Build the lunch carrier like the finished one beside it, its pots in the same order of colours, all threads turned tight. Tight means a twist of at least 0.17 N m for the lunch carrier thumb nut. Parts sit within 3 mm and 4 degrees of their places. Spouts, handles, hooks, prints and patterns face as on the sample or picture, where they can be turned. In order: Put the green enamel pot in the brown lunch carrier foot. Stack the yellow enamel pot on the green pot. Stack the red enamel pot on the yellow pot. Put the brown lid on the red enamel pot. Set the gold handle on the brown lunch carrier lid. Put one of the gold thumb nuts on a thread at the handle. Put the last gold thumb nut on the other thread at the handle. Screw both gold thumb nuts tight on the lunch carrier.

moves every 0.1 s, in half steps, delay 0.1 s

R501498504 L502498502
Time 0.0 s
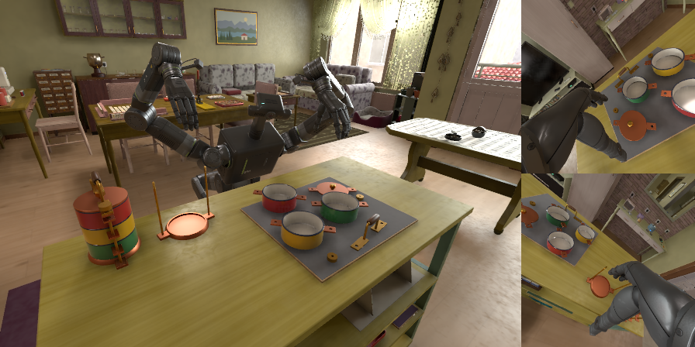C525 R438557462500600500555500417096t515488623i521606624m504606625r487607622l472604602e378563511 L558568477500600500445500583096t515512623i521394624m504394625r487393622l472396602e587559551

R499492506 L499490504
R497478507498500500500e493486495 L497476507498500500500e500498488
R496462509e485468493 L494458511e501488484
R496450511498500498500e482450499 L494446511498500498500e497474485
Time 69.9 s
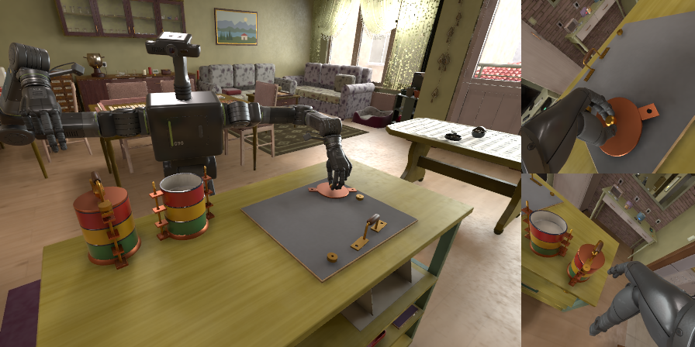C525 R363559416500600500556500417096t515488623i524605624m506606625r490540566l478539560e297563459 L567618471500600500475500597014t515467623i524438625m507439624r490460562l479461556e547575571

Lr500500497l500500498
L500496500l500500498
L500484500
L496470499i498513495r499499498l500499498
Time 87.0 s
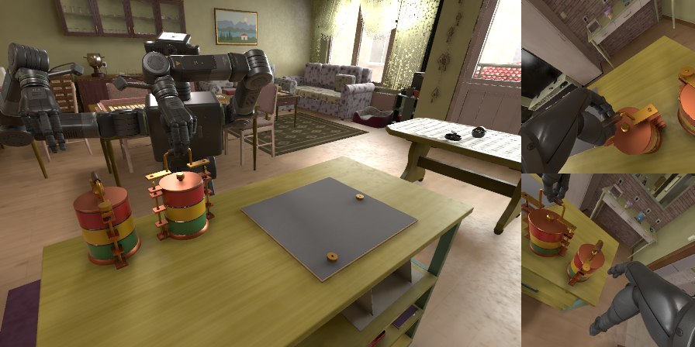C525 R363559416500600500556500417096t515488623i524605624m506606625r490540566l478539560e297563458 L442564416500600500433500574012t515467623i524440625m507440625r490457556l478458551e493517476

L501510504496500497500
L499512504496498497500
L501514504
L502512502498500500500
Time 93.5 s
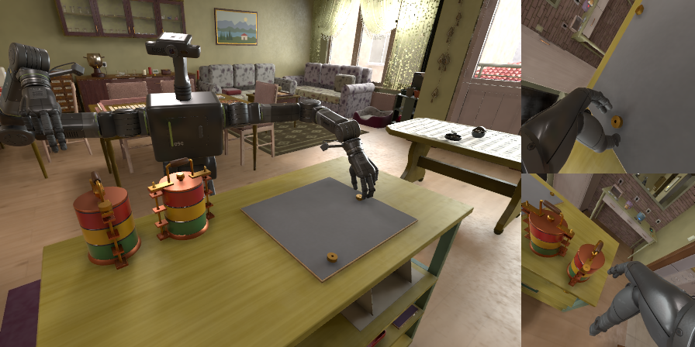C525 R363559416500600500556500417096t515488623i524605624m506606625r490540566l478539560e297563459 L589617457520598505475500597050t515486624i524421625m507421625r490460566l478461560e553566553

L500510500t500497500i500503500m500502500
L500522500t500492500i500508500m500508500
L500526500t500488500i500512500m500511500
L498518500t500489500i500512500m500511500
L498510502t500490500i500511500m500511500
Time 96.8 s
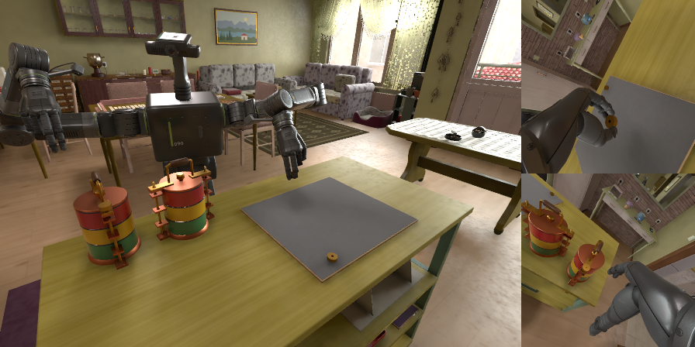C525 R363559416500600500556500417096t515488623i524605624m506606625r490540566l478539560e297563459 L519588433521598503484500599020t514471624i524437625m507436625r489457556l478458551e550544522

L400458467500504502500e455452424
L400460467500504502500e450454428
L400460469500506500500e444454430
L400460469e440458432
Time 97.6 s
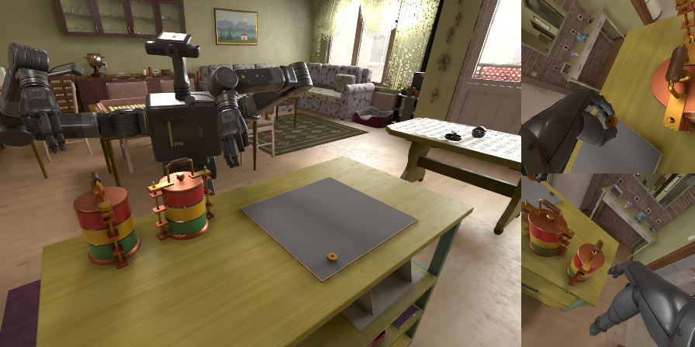C525 R363559416500600500556500417096t515488623i524605624m506606625r490540566l478539560e297563459 L477572419521598502490500600020t514471624i524437626m507436625r489457556l478458551e527525493

L402460467500504500500e416474448
L402460467498504500500e413478453
L402462469498504500500e410482457
L400466469498506502500e406486460
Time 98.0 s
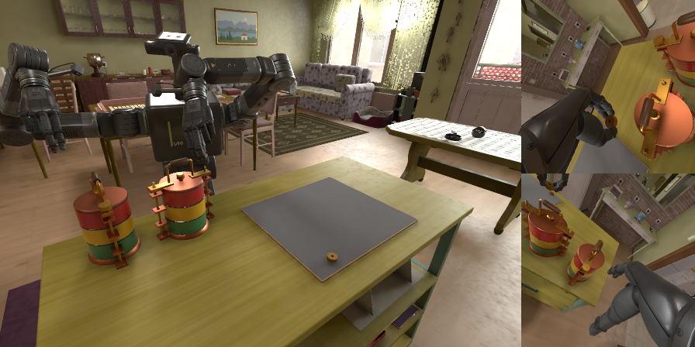C525 R363559416500600500556500417096t515488623i524605624m506606625r490540566l478539560e297563459 L456564412521598502493500600020t514471624i524437626m507436625r489457556l478458551e510520482

L402472469
L413498474500504500500t502486496i499508498m499507497
L425520476t502487496i499507498e432522463
L446550484t502486496i499508498e459540460
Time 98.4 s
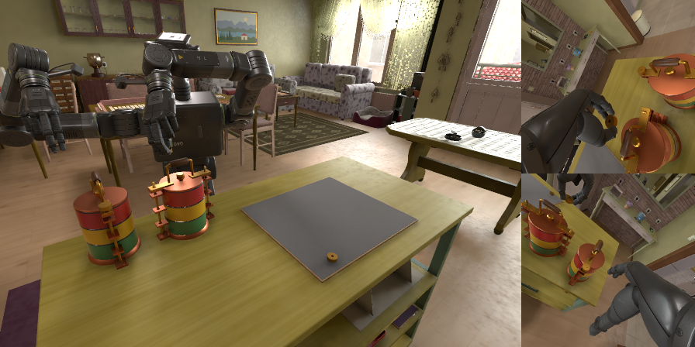C525 R363559416500600500556500417096t515488623i524605624m506606625r490540566l478539560e297563458 L436560406521598501496500600020t514471624i524437626m506436625r489457556l478458551e491518475

L465566491498502502500t501487496m500506497e480542466
L484566497e495544471
L494550501t500487496e504542476
L500526502e503528484
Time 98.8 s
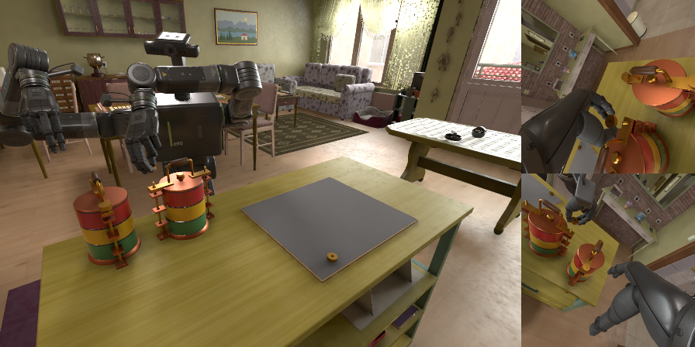C525 R363559416500600500556500417096t515488623i524605624m506606625r490540566l478539560e297563458 L427572403521598501497500600019t515471624i524437626m506437625r489457556l478458551e486526468

hold
L502498502500500500500
hold
hold
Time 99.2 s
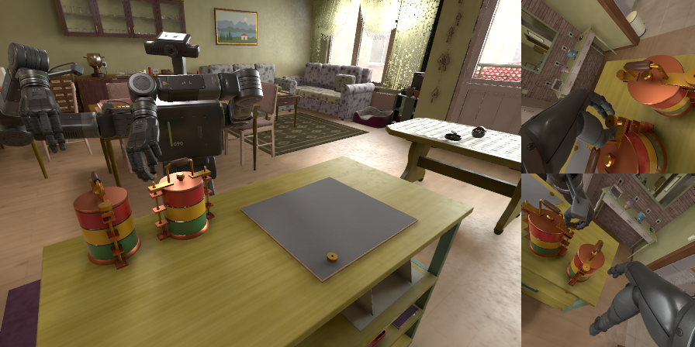C525 R363559416500600500556500417096t515488623i524605624m506606625r490540566l478539560e297563458 L427576403521598500497500600020t515471624i524437626m506437625r489457556l478458551e487530466

L502498502
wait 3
L503496505
hold
hold
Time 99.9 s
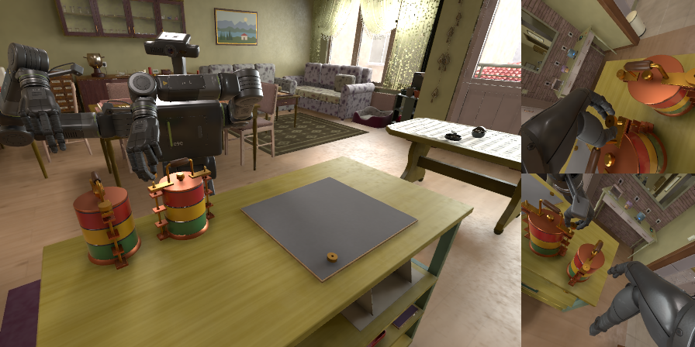C525 R363559416500600500556500417096t515488623i524605624m506606625r490540566l478539560e297563458 L427576403521598501497500600020t515471624i524437626m506437625r489457556l478458551e487530466

hold
L502500502500500502500
L504500503499500504500
L503500505499500508500
L503500505499500508500
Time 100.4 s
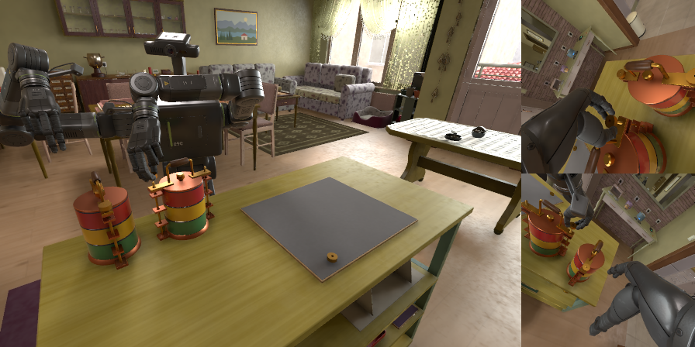C525 R363559416500600500556500417096t515488623i524605624m506606625r490540566l478539560e297563458 L428576403519598500497500600020t515471624i524437626m506437625r489457556l478458551e488530466

L504502503499500508500
L504502503499500508500
L502506502499500508500
L501510504
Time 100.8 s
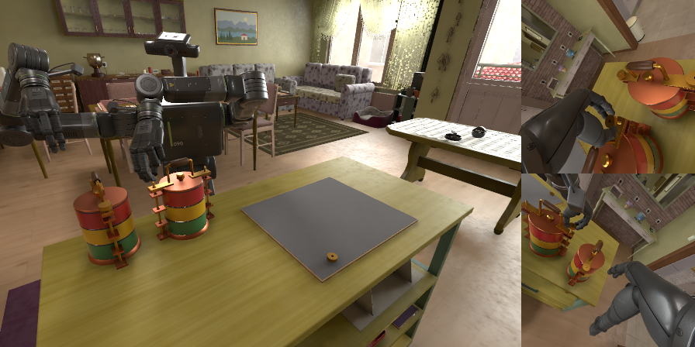C525 R363559416500600500556500417096t515488623i524605624m506606625r490540566l478539560e297563458 L428577403513599499497501600020t515471624i524437626m506437625r489457556l478458551e491531466

L502514502
L502514502
L502514502t501486496i498509497m500506498
L502510502t500487496i498508497m500505498
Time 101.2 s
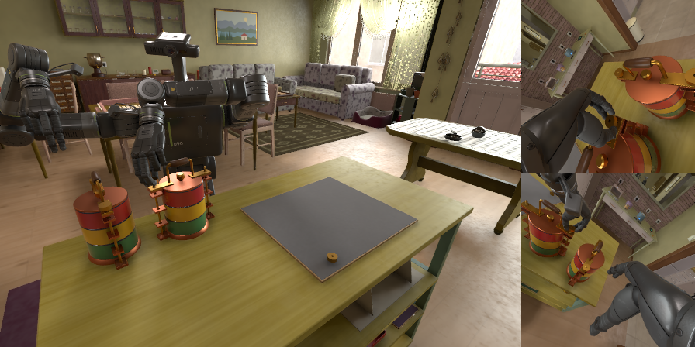C525 R363559416500600500556500417096t515488623i524605624m506606625r490540566l478539560e297563458 L428580403512599499497501600020t515471624i524437626m506437625r489457556l478458551e492533466

L502506502
L501500504
Lt501486496m500506498
Lt501484496i498510497m500507498
Lt501482494i498511496m500508497
Lt501491498i499506499m500504499
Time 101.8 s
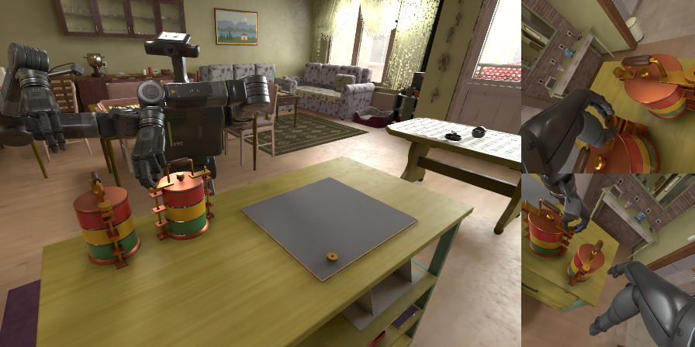C525 R363559416500600500556500417096t515488623i524605624m506606625r490540566l478539560e297563458 L428581403512599499497501600021t515471624i524436626m506436625r489457556l478458551e492534465

Lt500501500i501500500m500500499
L502496502i500499500m500499500
L502496502t500502500i500499500m500499500
L502488502t500502500i499498500m500498500
L502476502t500503500i500497500m500497500
L506454503t500508500i500490499m500491500r500502503l501502502
L510430502498498502500t500512500i500487499m500488500r500501503l500501503
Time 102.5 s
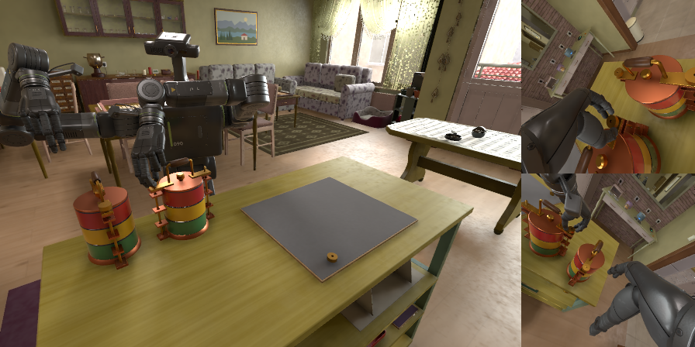C525 R363559416500600500556500417096t515488623i524605624m506606625r490540566l478539560e297563458 L428579403512599499497501600026t514474624i523433626m506433625r489457556l478458551e492533466

L525416499498492502500i500490500r500502506l501502505e496462520
L540418495498488502500r500501503l500501503
L561438491497482504500r500500502
L580464486497476506500r500500502l500500502
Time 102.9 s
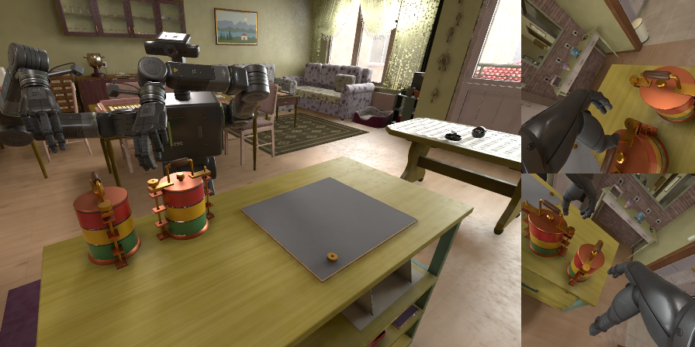C525 R363559416500600500556500417096t515488623i524605624m506606625r490540566l478539560e297563458 L432564402511599499492502600049t514485624i524421625m506422625r490459561l478460556e493527469

L596494485495472507500
L603520485495470507500r500500502
L605538483495468507500r500500502l501500502e558520515
L603546483495468507500r500500502e554524514
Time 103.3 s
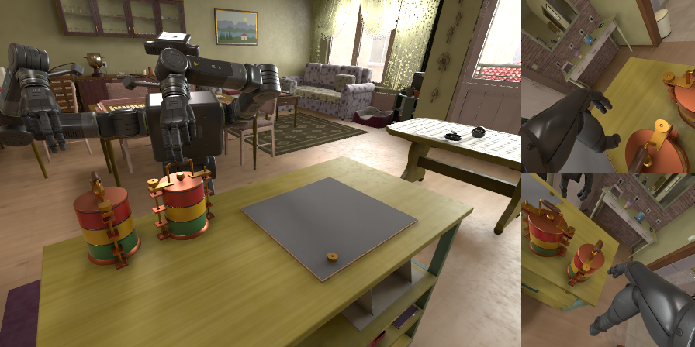C525 R363559416500600500556500417096t515488623i524605624m506606625r490540566l478539560e297563458 L450562398507600497474505596050t514486624i524420625m506421625r490459563l478460557e503528472

L601550484495470507500e552524516
L600552486495470505500r500501501l500501501e548530513
L601550484495470505500e544532512
L601550484495470507500e543534512
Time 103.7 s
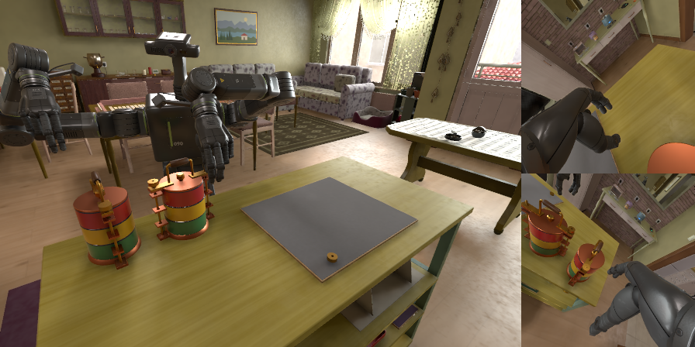C525 R363559416500600500556500417096t515488623i524605624m506606625r490540566l478539560e297563459 L471572394503600495453506588050t514486624i524420625m506421625r490459565l478461559e514533476

L601548484495470507500
L600548486495470507500
L601550484495470507500
L601550484495470505500
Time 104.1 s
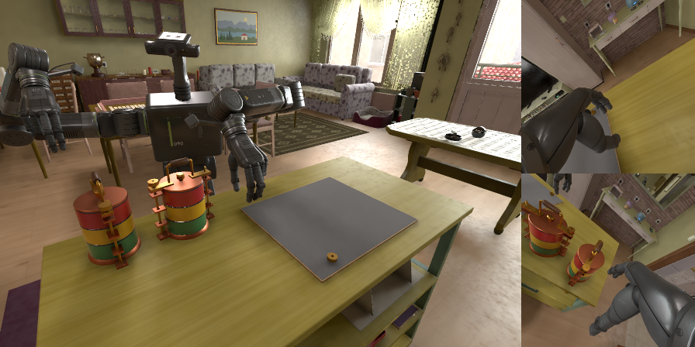C525 R363559416500600500556500417096t515488623i524605624m506606625r490540566l478539560e297563459 L491583390499600491435506576050t514486624i524420625m506421625r490460566l478461560e523540478

L601550484495470505500e520532504
L601550484495470507500e517528505
L598550486495470507500
L600550486495468507500
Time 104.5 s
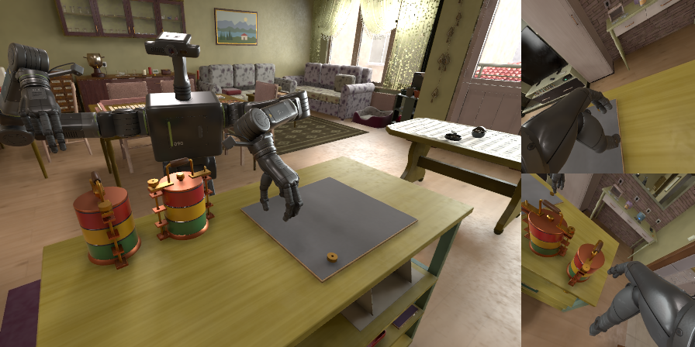C525 R363559416500600500556500417096t515488623i524605624m506606625r490540566l478539560e297563459 L512594386496599488420504560050t514486624i524420625m506421625r490460566l478461560e528547480

L601550484495468505500
L601550484495470505500
L592550485495472505500
L584548487495474505500e488530486
